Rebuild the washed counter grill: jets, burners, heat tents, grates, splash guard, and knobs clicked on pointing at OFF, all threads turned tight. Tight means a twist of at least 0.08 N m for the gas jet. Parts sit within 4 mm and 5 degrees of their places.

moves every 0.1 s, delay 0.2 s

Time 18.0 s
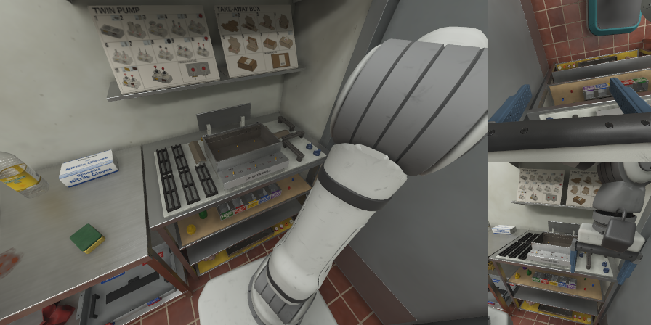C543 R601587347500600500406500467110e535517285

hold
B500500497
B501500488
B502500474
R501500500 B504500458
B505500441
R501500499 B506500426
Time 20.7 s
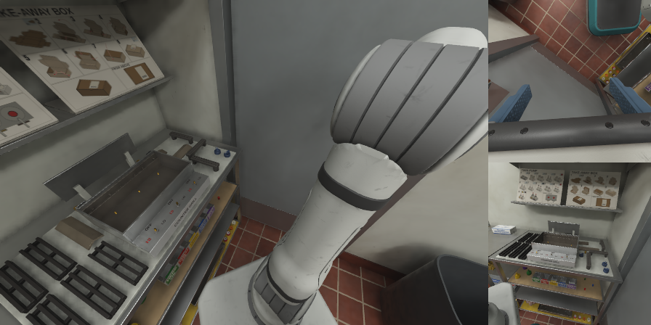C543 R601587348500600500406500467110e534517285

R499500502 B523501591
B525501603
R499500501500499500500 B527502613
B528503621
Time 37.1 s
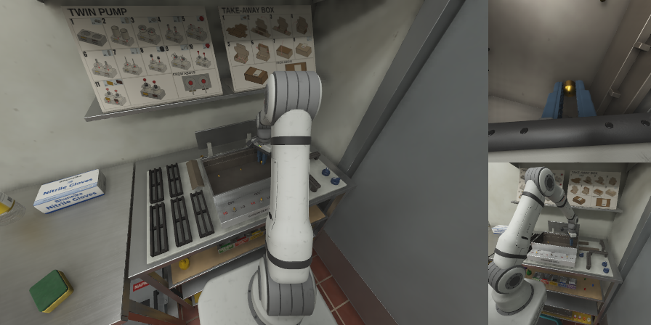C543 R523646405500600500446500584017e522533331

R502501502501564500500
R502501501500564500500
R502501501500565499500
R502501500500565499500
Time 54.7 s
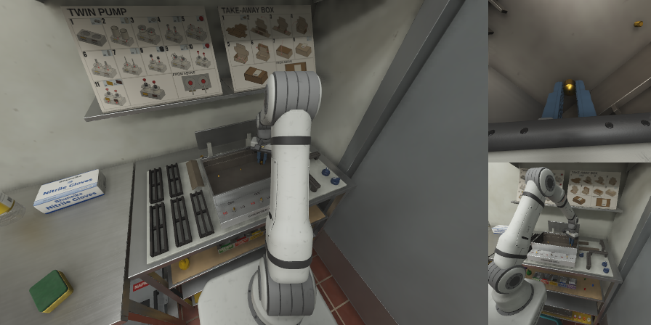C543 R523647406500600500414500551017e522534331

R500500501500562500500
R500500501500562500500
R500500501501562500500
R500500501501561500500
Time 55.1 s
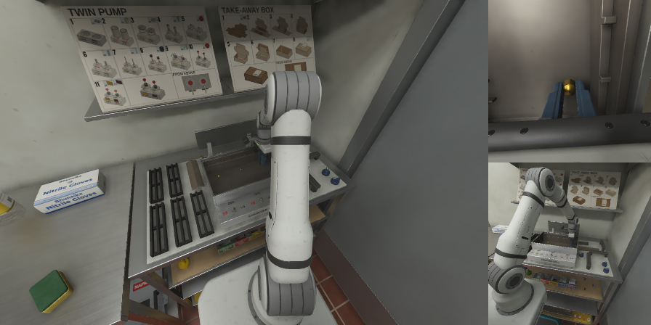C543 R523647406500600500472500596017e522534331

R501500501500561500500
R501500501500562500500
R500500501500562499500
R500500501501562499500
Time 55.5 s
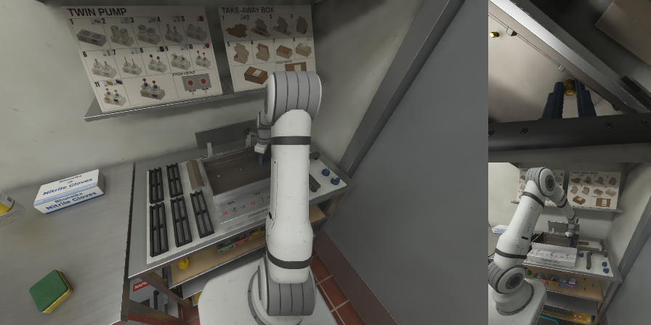C543 R524647406499600499562501579017e522534331

R500500501501550499500
R501500500501528500500
hold
hold
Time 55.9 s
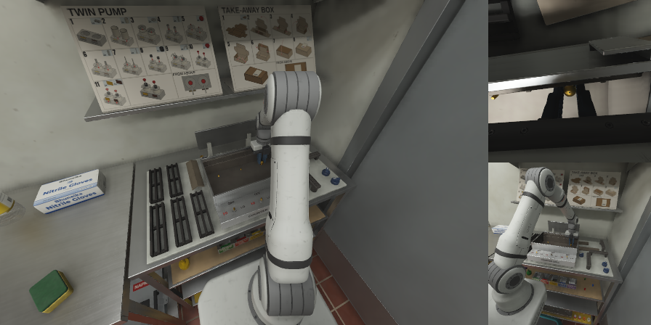C543 R523647406500600500597500526017e522534331

R501500500500500500510
R501500500500500500506
hold
hold
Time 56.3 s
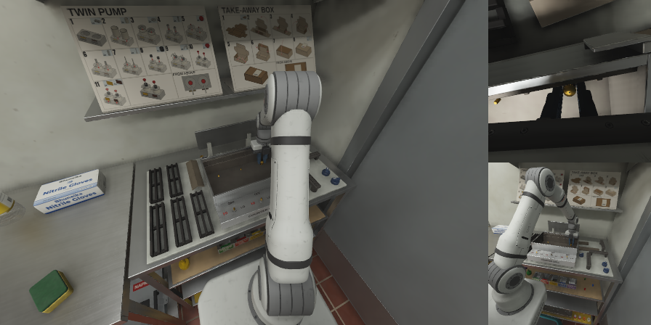C543 R524647406500600500597500525027e522534331

R499500499500496500500
R500500499499476500500
R500500500499454500500
R500500500500440500500
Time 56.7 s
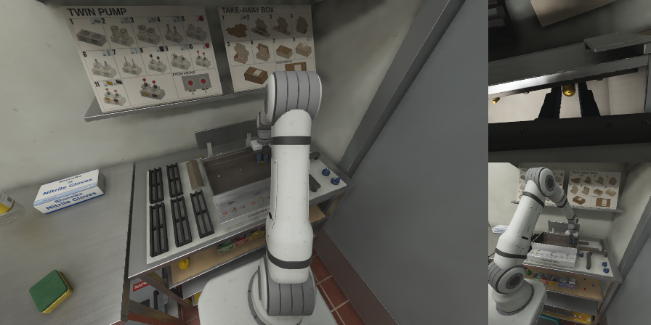C543 R523647406500600500593500536023e522534331

R500500500500437500500
R500499499500436500500
R500499500500437500500
R500500500500437500500
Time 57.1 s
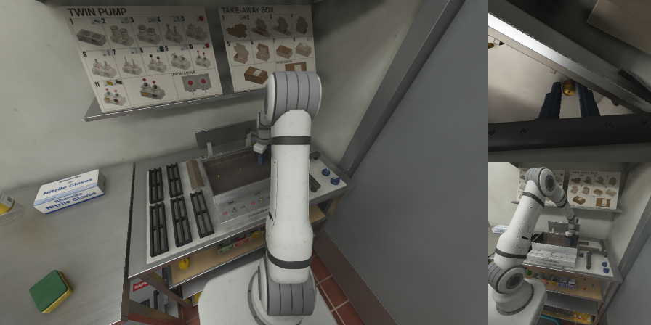C543 R524647406500600500536500593023e522534331

R500500500500437500500
R500500500499436500500
R500499500499436500500
R500499500500437500500
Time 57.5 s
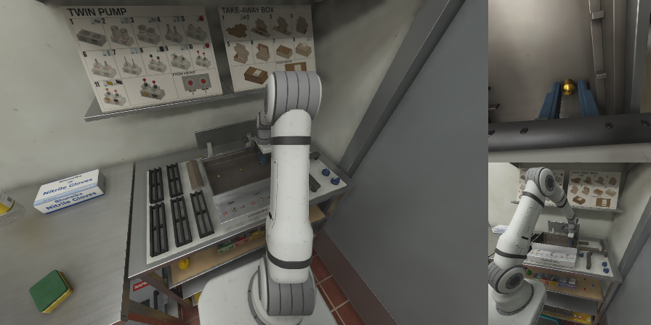C543 R523647406500600500451500587023e522534331

R500500500500441500477
R500500500500461500500
R500500500500483500500
hold
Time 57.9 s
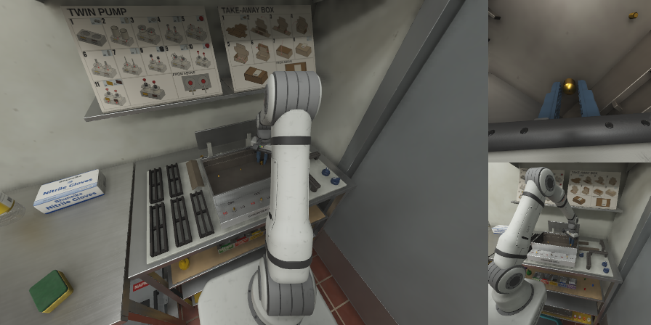C543 R523647406500600500405500530018e522534331

R500499500500504500500
R500500500500524500500
R500500500500547500500
R500500499500561500500
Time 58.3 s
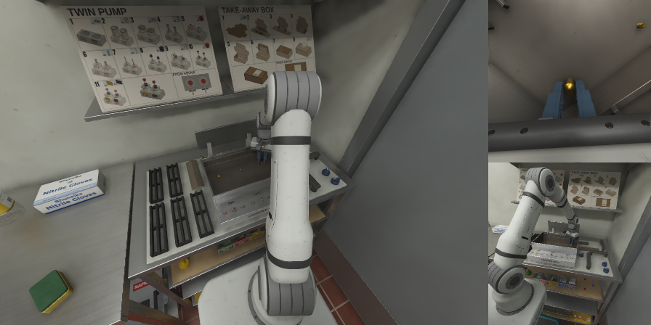C543 R524647406500600500407500537017e522534331

R499500500500564500500
R499500500500564500500
R499500500501565500500
R500500501501564500500
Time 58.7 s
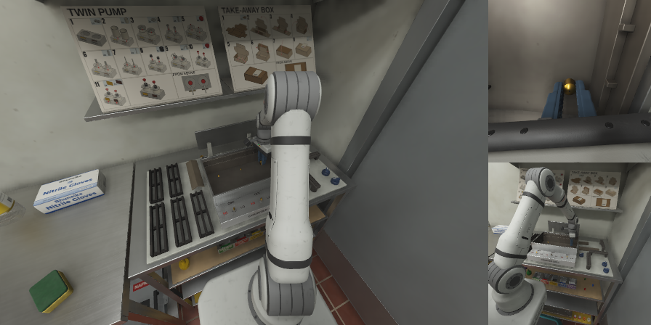C543 R523647406500600499466501594017e522534332

R500500501501564500500
R500500501500564500500
R500500501501565500500
R500500501501564500500
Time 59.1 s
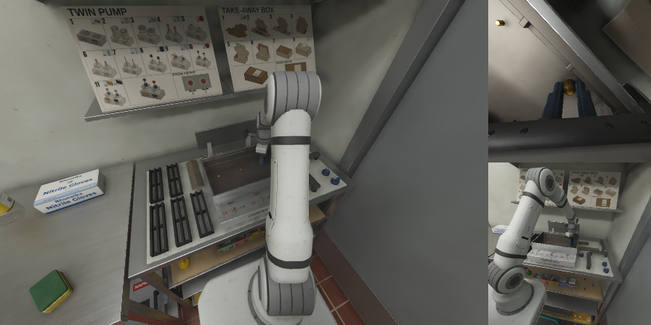C543 R523647406500600499550501586017e522534332

R501500501501560500500
R501500500500540500500
R501500500500518500500
hold
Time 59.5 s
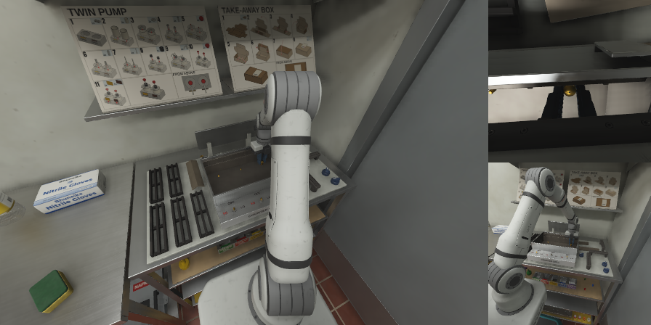C543 R523647406500600500596500528017e522534331

hold
R500500500500502500500
R500500500500504500500
hold
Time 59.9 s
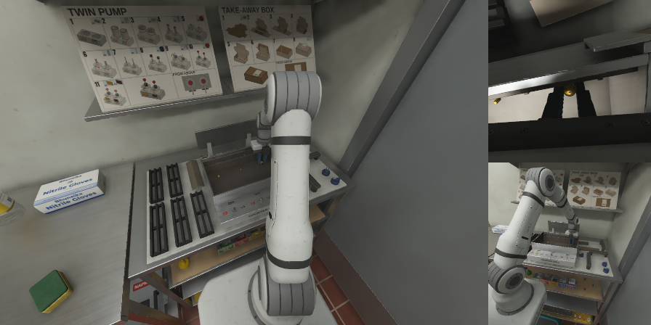C543 R523647406500600500597500524017e522534331

hold
hold
R501500500500501500500
R501500500500502500500
hold
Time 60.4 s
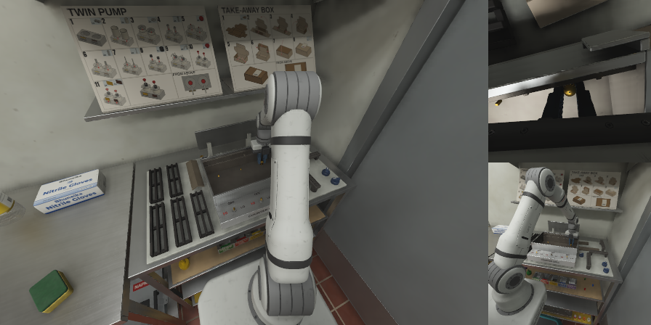C543 R523647406500600500598500521017e522534331

hold
R500500500500501499500
R500500500500502499500
hold
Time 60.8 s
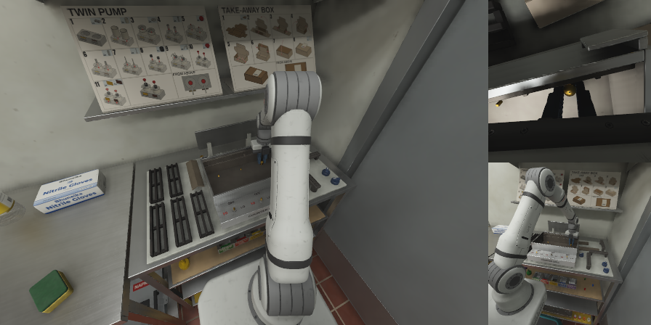C543 R523647406500600500598500520017e522534331

hold
R500500500500501500500
R500500500500502500500
hold
hold
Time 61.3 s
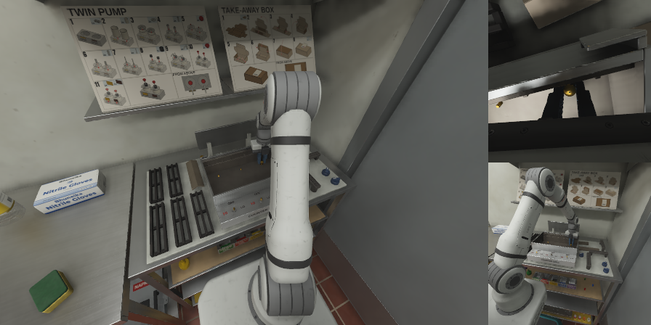C543 R523647406500600500598500518017e522534331

R500500500500500500510
R500500500500500500506
hold
hold
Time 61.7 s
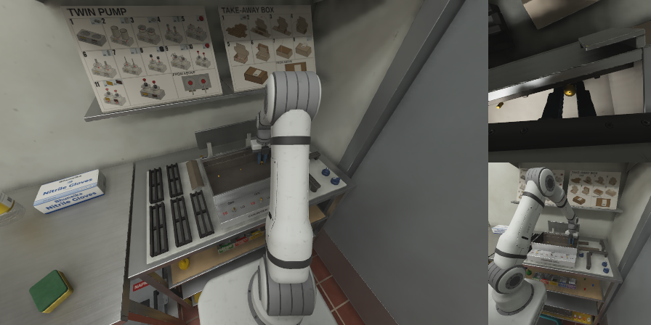C543 R523647406500600500598500518023e522534331

R500497500
R500489500
R499479499
R492472496501497499500
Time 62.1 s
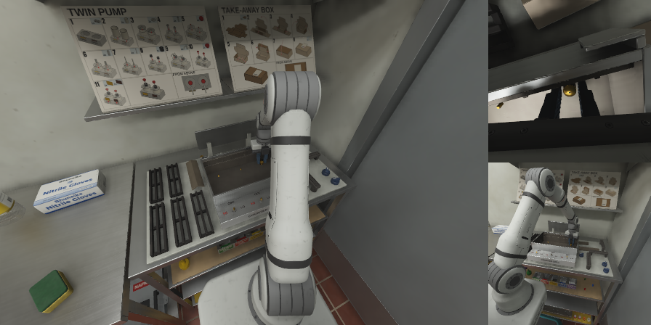C543 R523646406500600500598500517023e522533331

R482471493502493498509
R469473489502488497500
R460475487503485495500
R452477487503482494500
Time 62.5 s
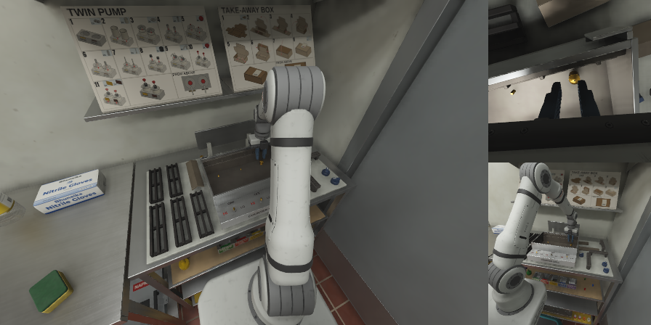C543 R519636404502600502597498523023e519529323

R447480488503481494500
R445483489503480494500
R445485489503481493500
R445486489503481493500
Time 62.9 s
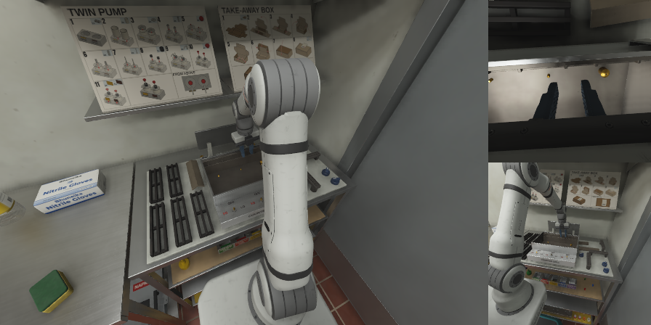C543 R499627400509599507588489546032e511525315

R444488490503481493500
R444490492502481492500
R444493492502481491500
R444498494502481490500
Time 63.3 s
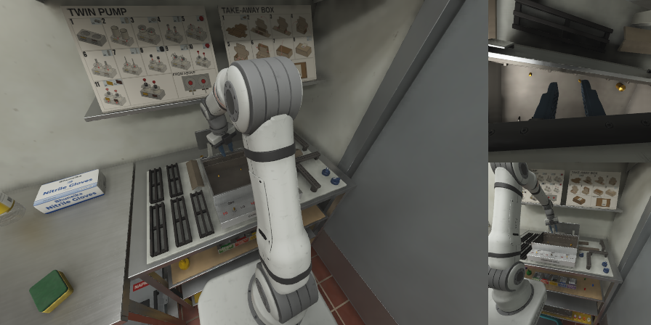C543 R477622396516598515571478567032e502525312

R446503495503481490500
R452511499503483489500
R460520504502484488500
R469531513500485486500
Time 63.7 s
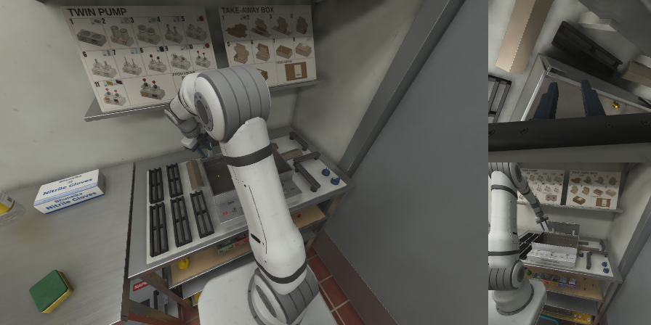C543 R455622394525594523547467582032e489530314

R475538521497485485500
R481539529492486486500
R486534535488487487500
R493525539484489489500
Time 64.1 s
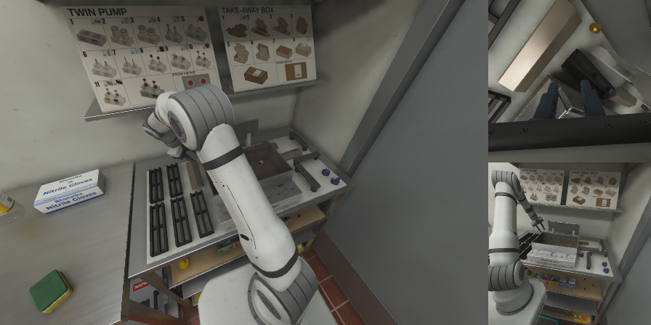C543 R443634400538588527522463590032e475543324

R497517539482491491500
R501510536482493493500
R503505532484494495500
R504501526487496497500
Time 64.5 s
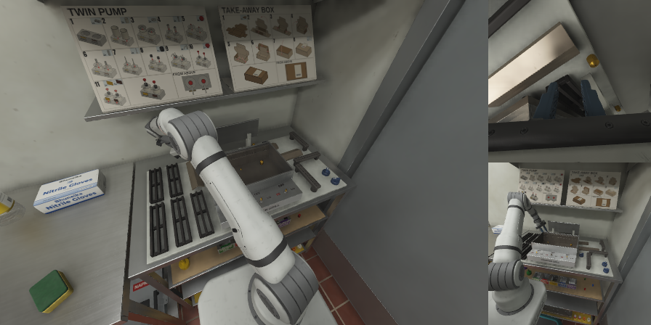C543 R441643415547587513504483598032e467566341

R504499519491497499500
R502499510495498500500
hold
hold
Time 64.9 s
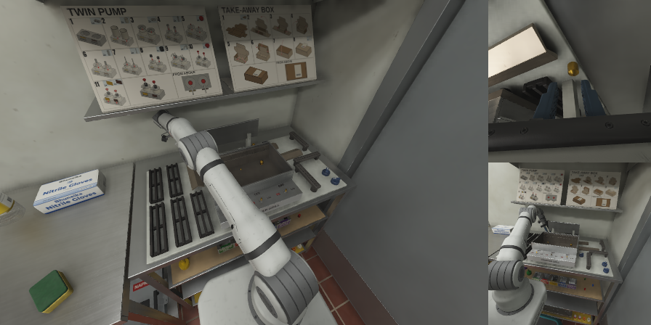C543 R442644425550587501498500600032e466582349

hold
hold
R502507501
R503514502
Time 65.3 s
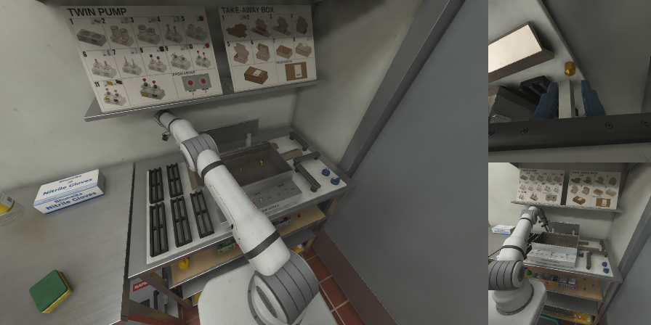C543 R442644425550587501497500600032e466582350

R504520502
R504519501
R504517499
R503513500500500500468
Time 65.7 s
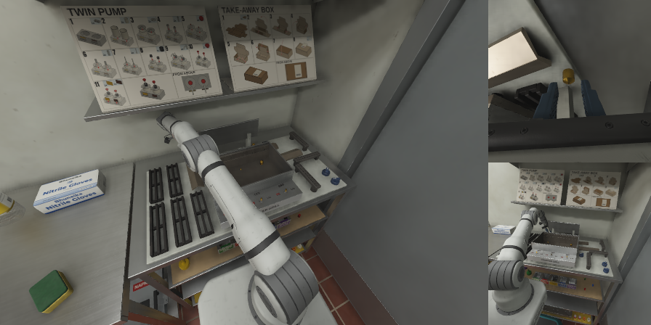C543 R443651426550587501497500600032e466584350

R501508500
hold
hold
hold
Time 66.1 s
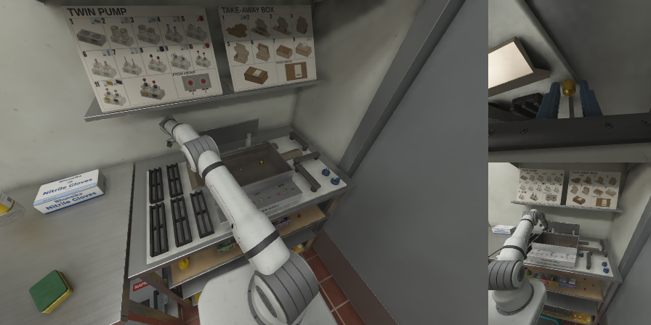C543 R444655426550587501497501600018e466585351

hold
R500498499
R499491498501499500500
R498483496501497500500
R495478489502492500500
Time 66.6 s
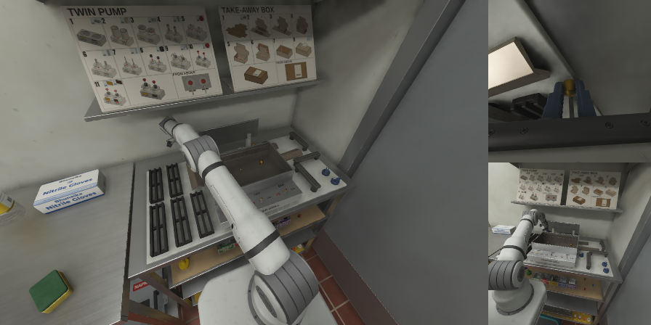C543 R444654426550587501497500600016e466583350

R494479482503486501500
R494480476504481501500
R496481473505477502500
R499480471504473501500
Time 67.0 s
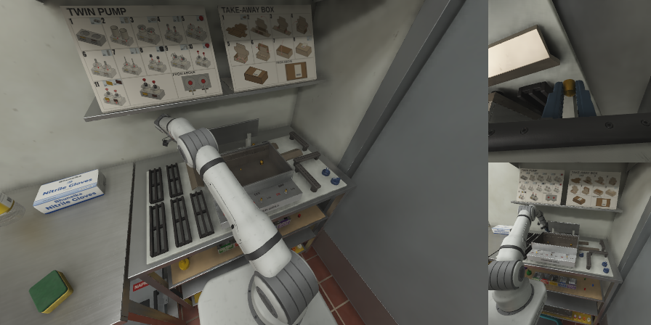C543 R442647421549587511484497599016e467567342

R503477470503471501500
R506473471501471501500
R507469474498471500500
R510466478495471499500
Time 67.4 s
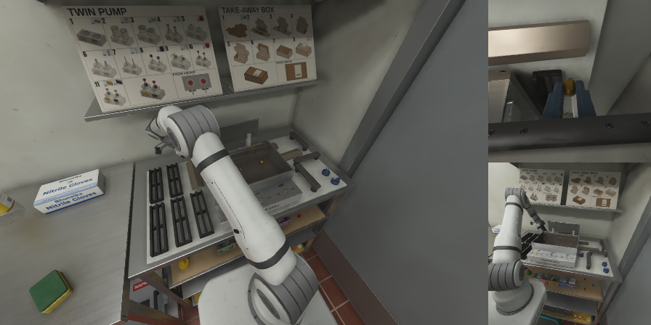C543 R442638410539586533449491585016e475544326

R513465481493471499500
R519469482491470499500
R525476483491469499500
R531487483491469499500
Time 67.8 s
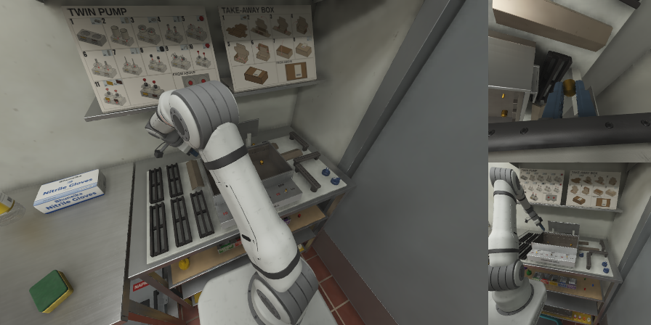C543 R446625401524589540419496558016e487530313

R536495484492469499500
R538502486493469500500
R538506488494469500500
R536510491496470501500
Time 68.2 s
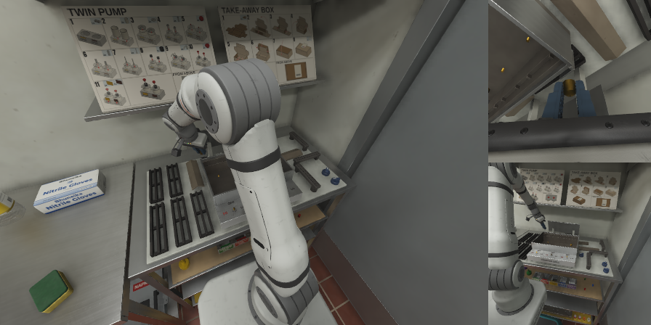C543 R459620394508593536402501519016e501522304

R532512494497472501500
R529513497499473502500
R526513500500474502500
R525513501501476502500
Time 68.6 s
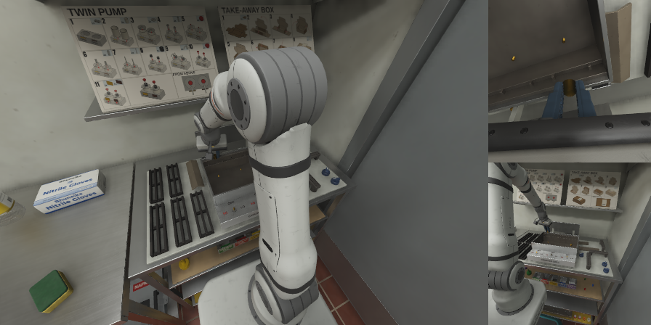C543 R472624390492595532402498479016e510520300

R524513501501477502500
R523513502502478503500
R522513504504478503500
R522512506505477503500
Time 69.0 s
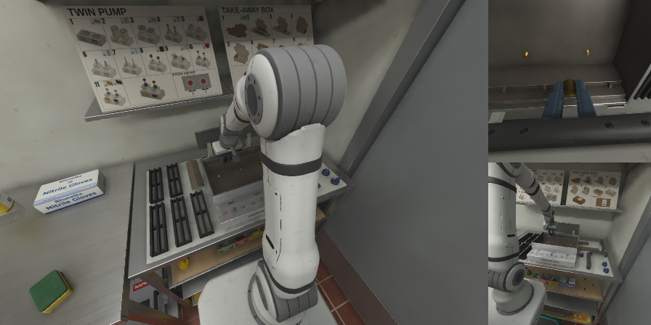C543 R482630390479594528414496449016e514520302

R521513506506477504500
R520513508506478504500
R519513510507479504500
R515510510506482503500
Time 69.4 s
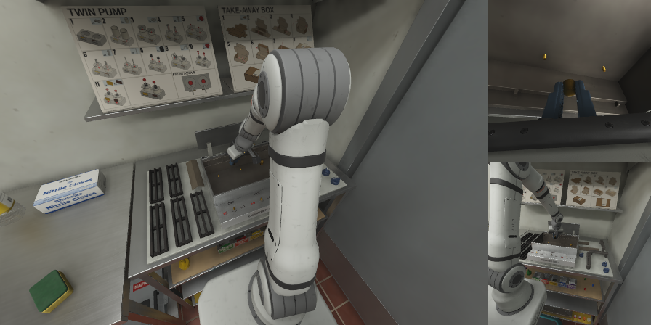C543 R491635392465590526433496426016e518522309

R512507507505487502500
R506503503503493501500
hold
R500500500
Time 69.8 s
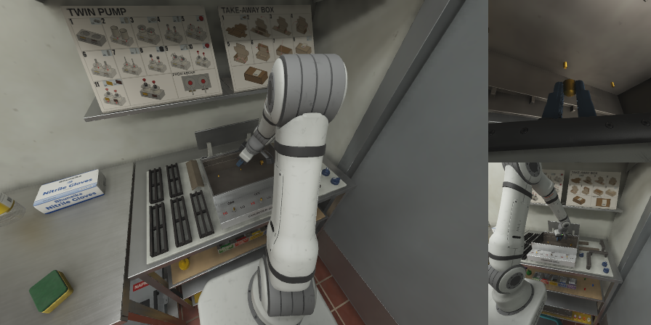C543 R496639395457587524451500413016e522524314

hold
hold
R501502500
R503505499
R503507499
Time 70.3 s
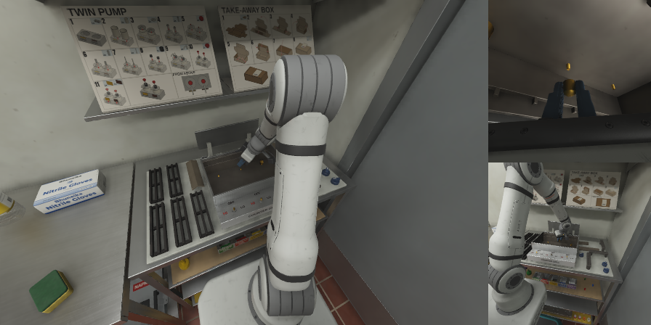C543 R497639396456587524452500412016e522524315

R501508499
R500510500
R500511500
R500512500
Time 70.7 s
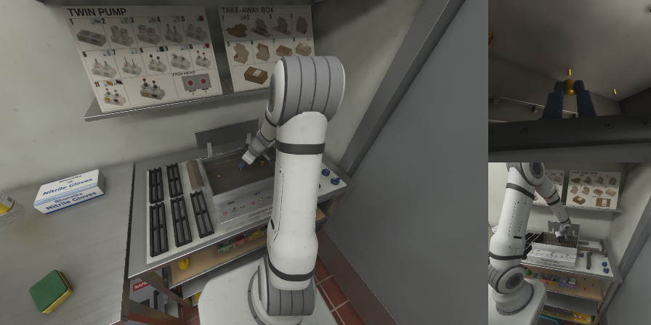C543 R497642395456587524452500412016e522525317

R500511499
R500508499
hold
hold
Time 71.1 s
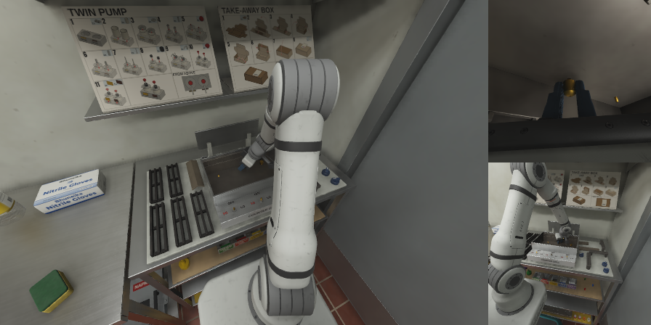C543 R497647395456587524452500412016e522527320

R501500500500500500510
R501500500500500500507
hold
hold
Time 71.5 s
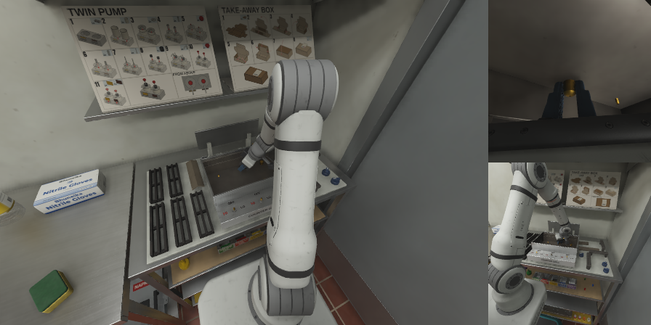C543 R497647395456586524452500412017e522527320

R500499500500499499500
R499498500501496497500
R499496500502492494500
R500498500503486491500
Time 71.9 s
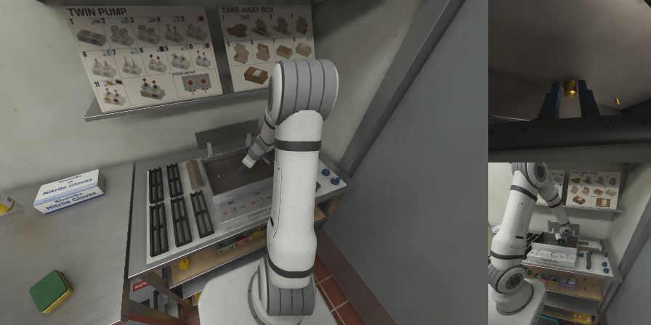C543 R497646395457587524454501411023e522527320

R500500500504481487500
R500502500504475484500
R500501500504471482500
R500501500503468482500
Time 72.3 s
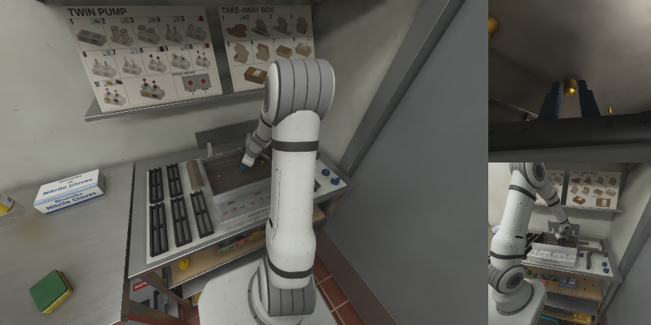C543 R497646395467593518478511403023e519526319

R500501500501467482500
R500501500499468483500
R500501500498469485500
R501501499498473487500
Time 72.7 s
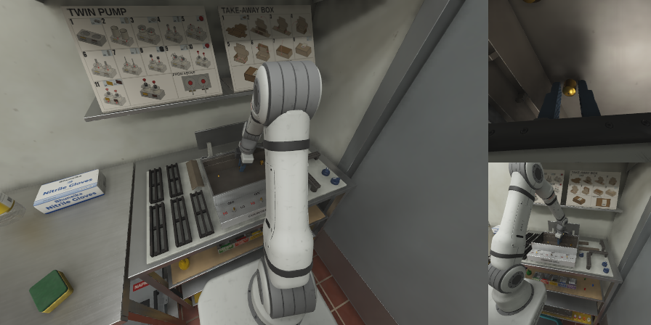C543 R497647395484598508526512404023e515528322

R500501499497477490500
R500500500497482492500
R500500500498487495477
R500500500499493497500
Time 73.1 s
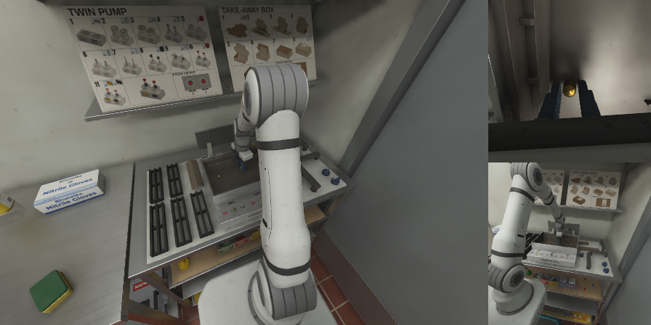C543 R497647395497600501557502418023e512530324

hold
hold
R500500500500504500500
R500500500500525500500
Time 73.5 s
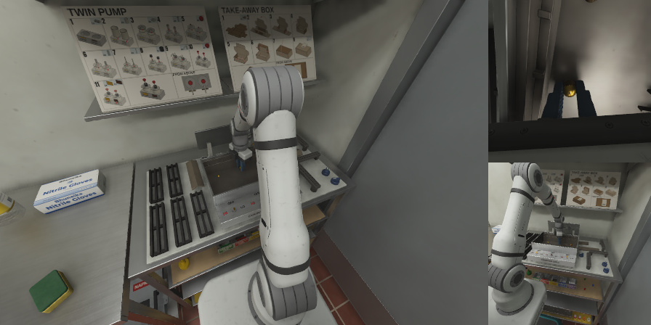C543 R497647395500600500562500422017e511530325

R500500500500548500500
R500500500500562500500
R500500500500565500500
R500500500500565500500
